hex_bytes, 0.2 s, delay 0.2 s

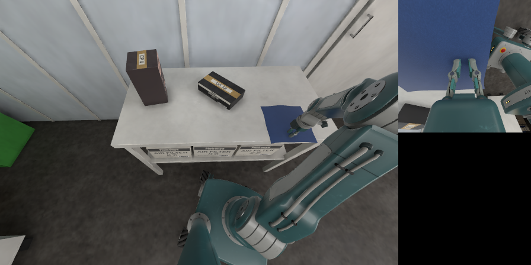R 472 611 331, 0 100 0, -1 0 -100, 14. Base. Camera 625, 0 88 48, 100 0 0

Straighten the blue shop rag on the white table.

804802800800800800CD5800800800
